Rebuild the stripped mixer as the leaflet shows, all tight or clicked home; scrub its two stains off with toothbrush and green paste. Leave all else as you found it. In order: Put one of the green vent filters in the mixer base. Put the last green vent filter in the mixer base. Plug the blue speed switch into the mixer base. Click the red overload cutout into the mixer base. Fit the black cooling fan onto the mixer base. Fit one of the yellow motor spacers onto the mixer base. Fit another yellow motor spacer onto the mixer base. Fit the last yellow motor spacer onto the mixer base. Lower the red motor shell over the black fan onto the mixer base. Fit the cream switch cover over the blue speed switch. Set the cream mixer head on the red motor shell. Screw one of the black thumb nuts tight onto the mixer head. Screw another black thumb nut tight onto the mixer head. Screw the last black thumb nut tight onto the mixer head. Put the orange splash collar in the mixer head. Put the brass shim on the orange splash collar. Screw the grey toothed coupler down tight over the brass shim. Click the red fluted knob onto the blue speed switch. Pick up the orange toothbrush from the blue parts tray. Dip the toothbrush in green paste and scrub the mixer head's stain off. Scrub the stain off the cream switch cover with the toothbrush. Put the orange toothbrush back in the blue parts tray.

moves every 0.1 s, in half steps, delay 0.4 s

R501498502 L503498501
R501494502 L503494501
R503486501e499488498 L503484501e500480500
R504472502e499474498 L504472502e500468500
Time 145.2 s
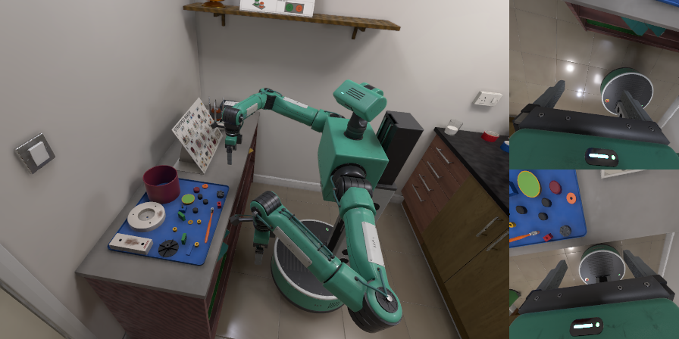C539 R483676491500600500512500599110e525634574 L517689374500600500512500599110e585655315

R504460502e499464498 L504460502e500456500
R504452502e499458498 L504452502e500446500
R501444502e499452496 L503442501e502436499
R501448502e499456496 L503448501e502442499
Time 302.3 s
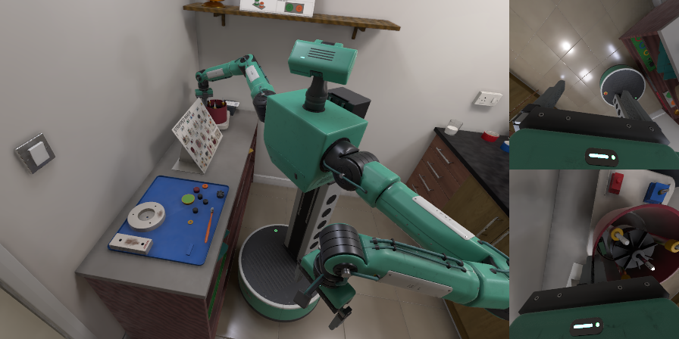C539 R424689647500600501593499538003e499600600 L545649313501600500447500585110e635615309

R501516504
R501500502
hold
R503500501
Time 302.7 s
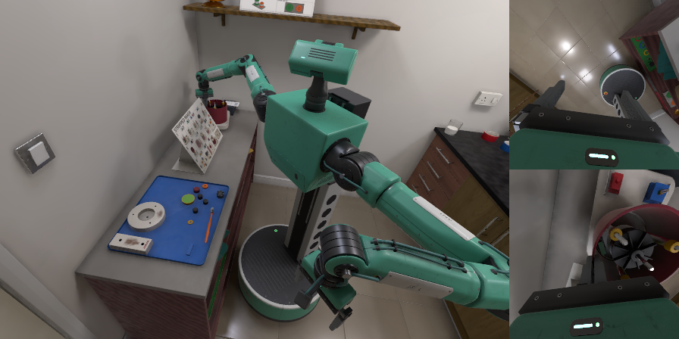C539 R425689647500600501592500538003e498600600 L545649313500600500447500585110e635615309

hold
hold
hold
R503494501
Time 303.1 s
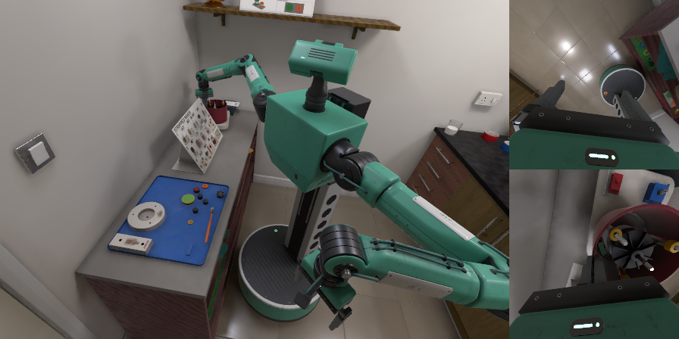C539 R425689647501600501593499538003e498600600 L545649313501600500447500585110e635615309

R503490501
R503488501
hold
hold
hold
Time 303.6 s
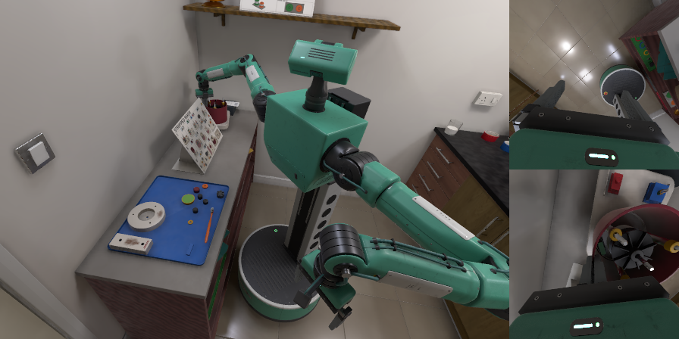C539 R425689647500600501593499538003e498600600 L545649313501600500447500585110e635615309

R503500501
R503504501499502498500
R501506502
R501504502499500498500
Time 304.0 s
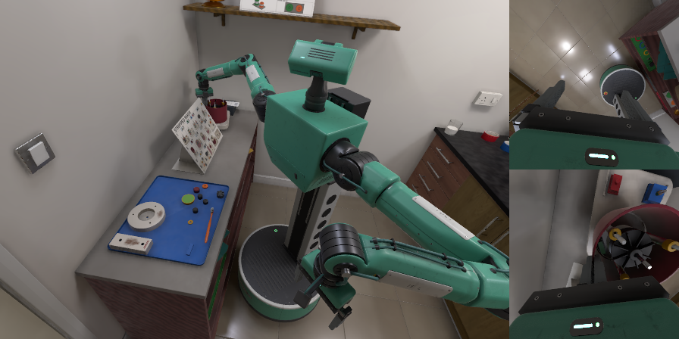C539 R425687647500600501593499538003e499600600 L545649313501600500447500585110e635615309

hold
hold
hold
R501498502
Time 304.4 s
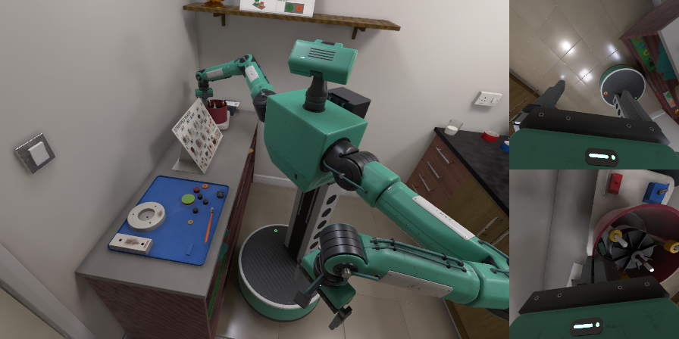C539 R424689647501600500593499537003e498600600 L545649313501600500447500585110e635615309

hold
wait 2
R503496501
hold
hold
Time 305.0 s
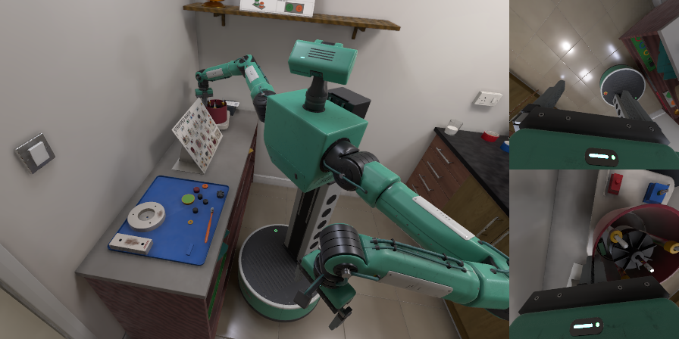C539 R424689647501600500593499537003e497601600 L545649313501600500447500585110e635615309

hold
hold
R502498499500500500515
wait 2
R503498501
R504484499
R504456499
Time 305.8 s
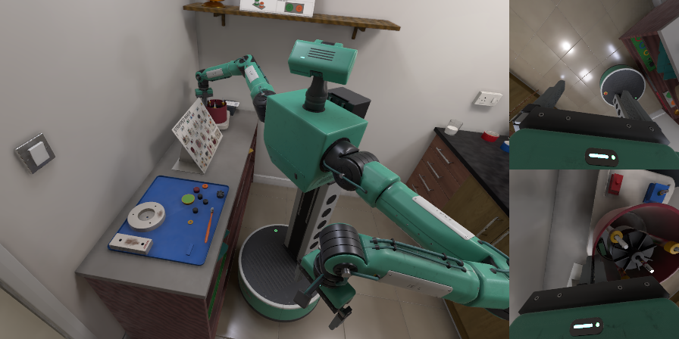C539 R424688647501600500593499537016e497601600 L545649313501600500447500585110e635615309

R504424499
R503396498
R503390498
R502402496
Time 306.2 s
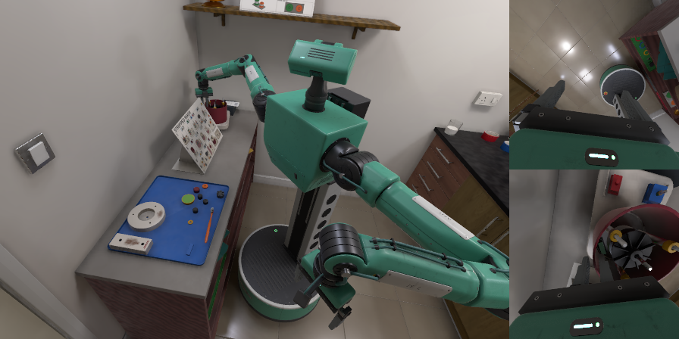C539 R424686647501600500593499537018e497600600 L545649313501600500447500585110e635615309

R502432496
R502470499
hold
hold
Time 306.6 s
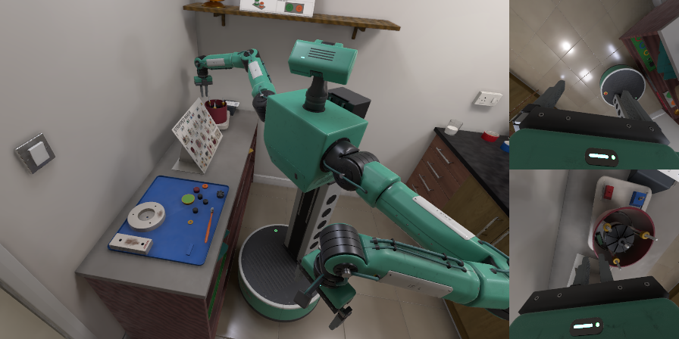C539 R425668647501600500593499537018e501593599 L545649313501600500447500585110e635615309

hold
R503498498501500502500
Re505506504
R503498501e507522507
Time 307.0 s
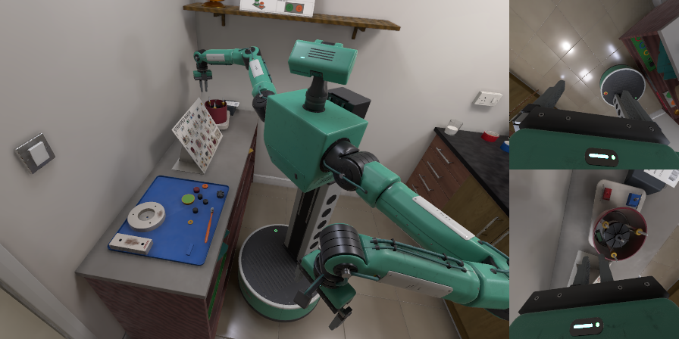C539 R424659647501600500593499537018e502590599 L545649313501600500447500585110e635615309

Re508532509
Re508534509
Re507534507
R503498501e505534507
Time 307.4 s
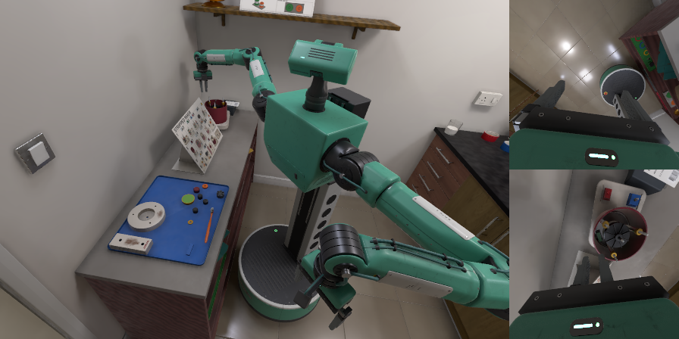C539 R424659647501600500593499537018e503590599 L545649313501600500447500585110e635615309

Re506538505
Re505532504
hold
hold
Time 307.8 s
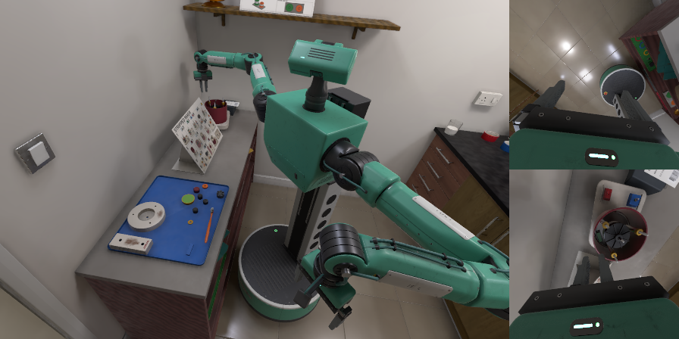C539 R424660647500600500593500537018e505597601 L545649313501600500447500585110e635615309

hold
R500476468498508501500
R499458435499516503500
R499456403501522502500
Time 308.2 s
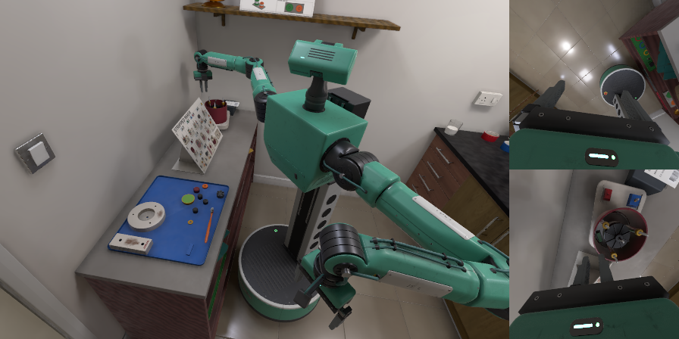C539 R424660647500600500593500537018e506603602 L545649313501600500447500585110e635615309

R495464384501526504500e538490503
R494474375501528504500e533494502
R493480374498530504500e520496501
R493486374498530504500
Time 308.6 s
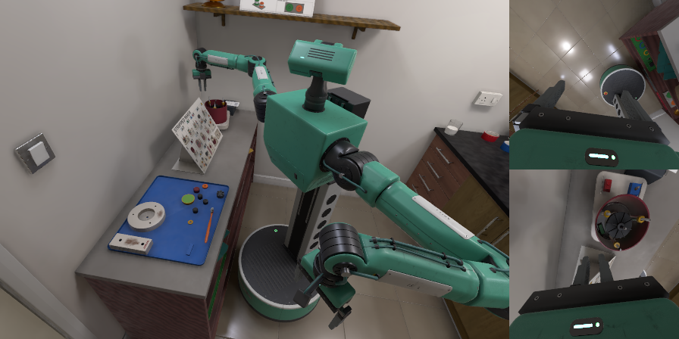C539 R424654638500600500595500530018e509601602 L545649313501600500447500585110e635615309

R494488371498530504500
R494490371498532504500
R492492372498532504500e480502499
R491496370498530504500e470506499
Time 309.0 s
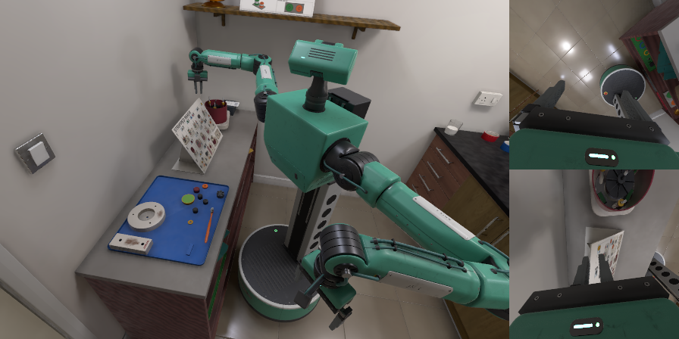C539 R422649611497600501600503509018e516599602 L545649313501600500447500585110e635615309

R491498370496530505500e462506497
R492498372496530505500e453506496
R493500374498530504500e442510494
R495502372498530504500e430516490
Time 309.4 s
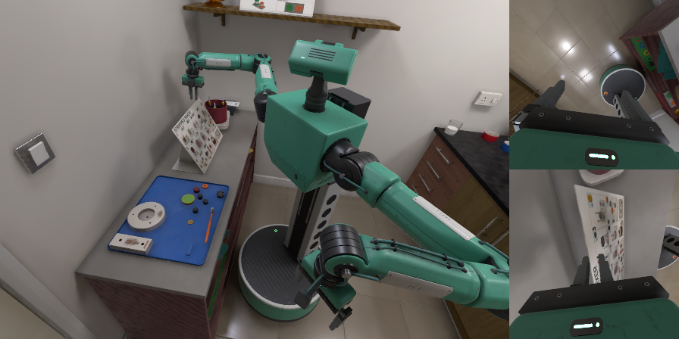C539 R420647583494600502599506485018e515598602 L545649313501600500447500585110e635615309

R492504372496530505500
R492506372496530505500
R493508374495530503500
R491508375495530503500
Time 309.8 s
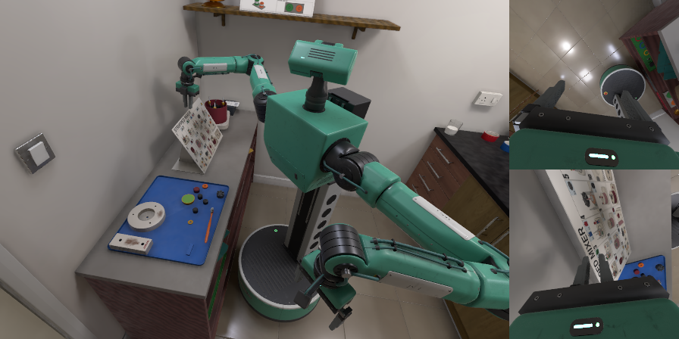C539 R418647555492600502593509464018e504599601 L545649313501600500447500585110e635615309

R491508375496532505500
R491512375496532505500
R493512376496530505500
R494514375495530503500
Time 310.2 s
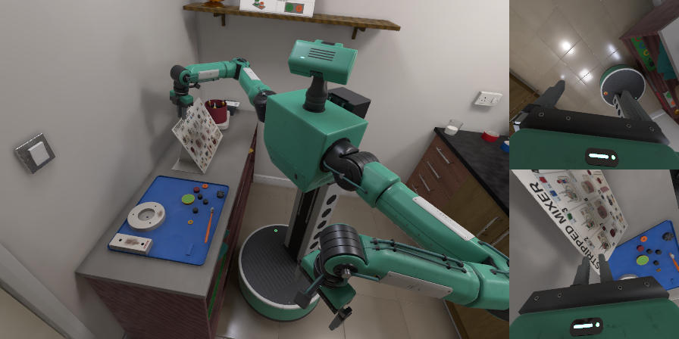C539 R415649527489599502582510444018e485604596 L545649313501600500447500585110e635616309

R491516375493530505500e398546405
R491518375495530506500
R493520376496530505500
R493524376495530503500
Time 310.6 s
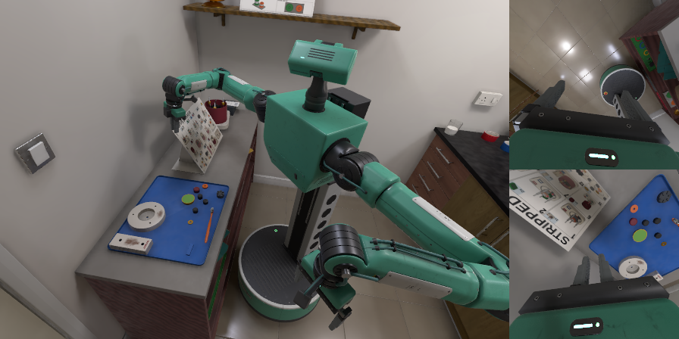C539 R413652499487599502567511426018e461614583 L545649313501600500447500585110e635616309

R493526376493528505500e437532388
R494528378495528506500e446510389
R492530379495528506500e453508386
R492534382493528505500e464520384
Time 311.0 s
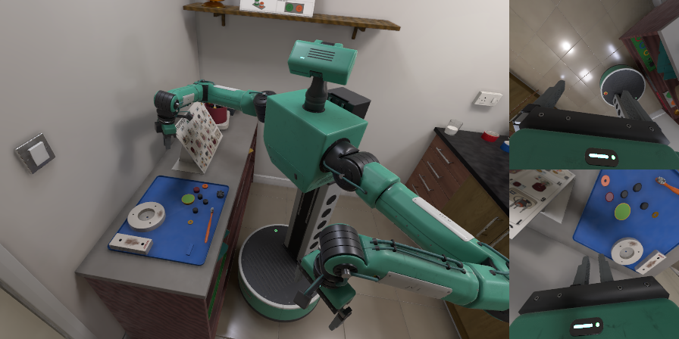C539 R411656471484599503548510413018e440624561 L545649313501600500447500585110e635616309

R492540382493528505500e474530384
R492544382493528505500e483530383
R492550386493528505500e491528388
R492558389493526505500
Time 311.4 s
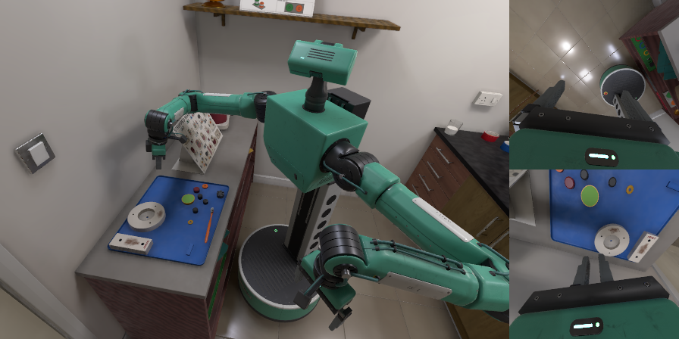C539 R409663444481598503528508404018e428629536 L545649313501600500447500585110e635616309

R492564394493524505500
R492574401493524505500
R492584411493522505500
R493596427495518503500
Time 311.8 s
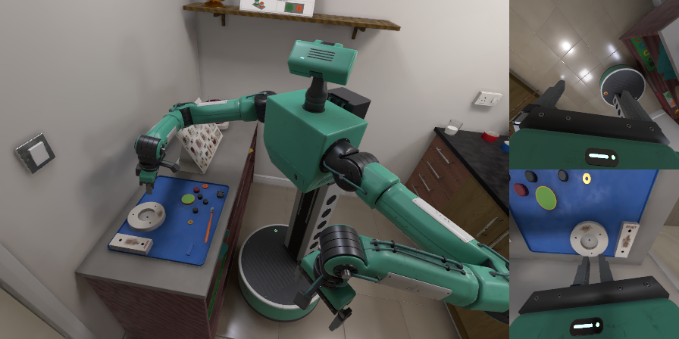C539 R408673418479598504507505400018e423635511 L545650313501600500447500585110e635617309

R495602447495512503500
R497592471497508502500
R496570491
R497540499
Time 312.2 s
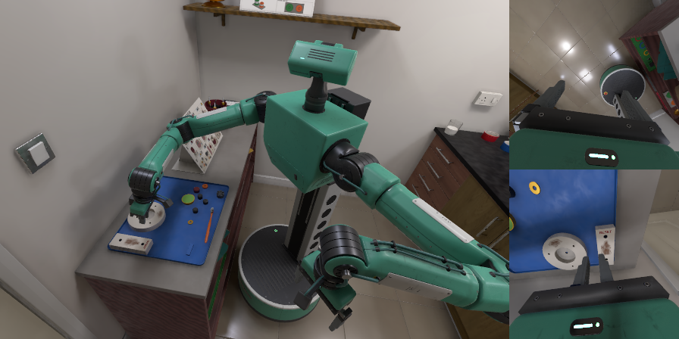C539 R406690396477597504489501401018e426642489 L545649313500600500447500585110e635617309

hold
hold
hold
hold
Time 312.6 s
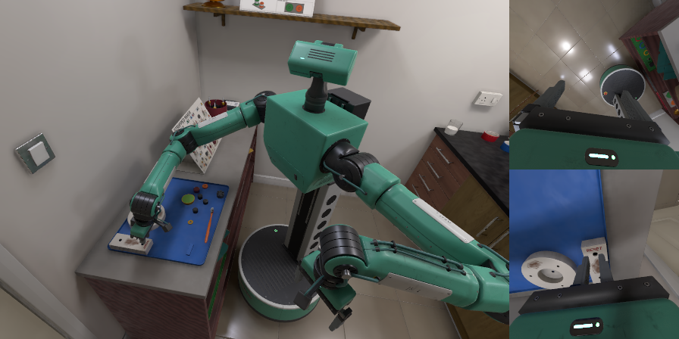C539 R405708389476597504484500401018e431650480 L545649313500600500447500585110e635616309

R499500506
R497500507
R497500507
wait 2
R501498502500500500540
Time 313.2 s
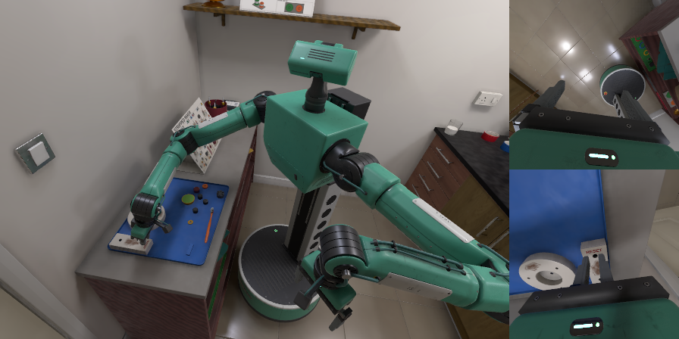C539 R405708389476597504484500401018e431651481 L545649313500600500447500585110e635617309

R501498502500500500540
R501496502500500500540
R499498503498500501521
hold
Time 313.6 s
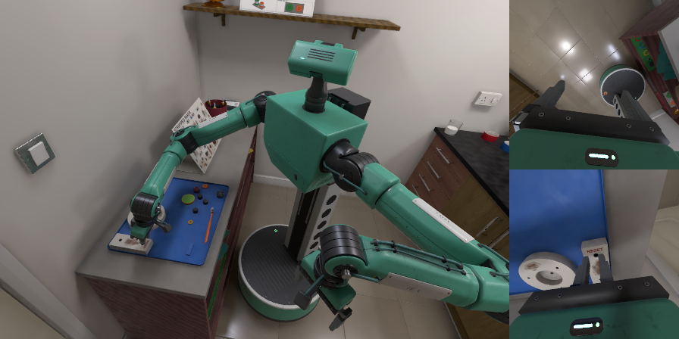C539 R405709390476597504484500401018e431651481 L545649313500600500447500585110e635617309

R506506501499500498500
R512518496499500496500
R509526496
R500528500
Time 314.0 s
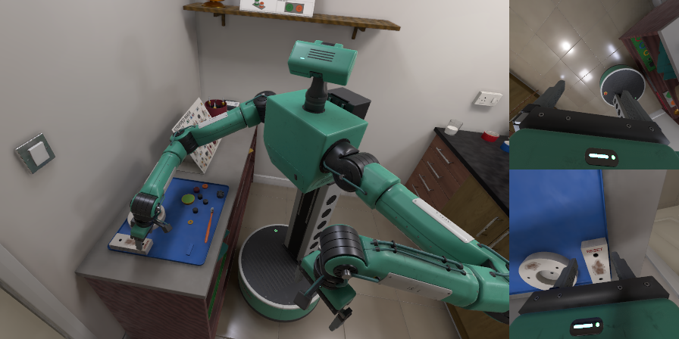C539 R405709390476597503484500401067e431651481 L545649313500600500447500585110e635617309

R495528503
R493530505
R495522503
hold
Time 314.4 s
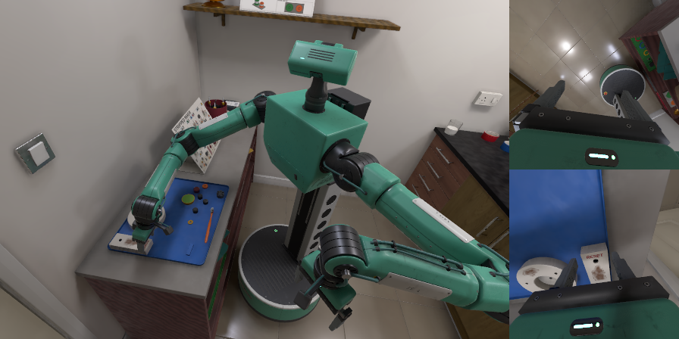C539 R406712389478597503484500401067e432653480 L545649313500600500447500585110e635617309

hold
hold
hold
R499498503500500500460
